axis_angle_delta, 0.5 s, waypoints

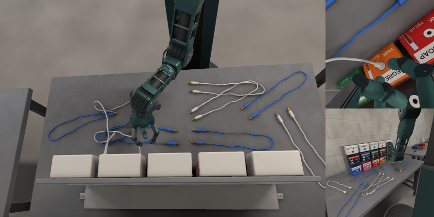R 491 -228 860, 63 -4 -78, 74 33 58, 34, tips 0 29 106, 20 12 152, -20 11 153. Base. Camera 685 -52 1799, -33 -10 -94, 2 99 -11

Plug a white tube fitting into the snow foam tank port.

position: -3.6 5.2 2.0; rotation: 0.08 0.11 0.99 41.3; gripper: 3.4; thumb: 0.0 0.0 0.0; index: 0.0 0.0 0.0; middle: 0.0 0.0 0.0
base: 0.0 0.0 0.0
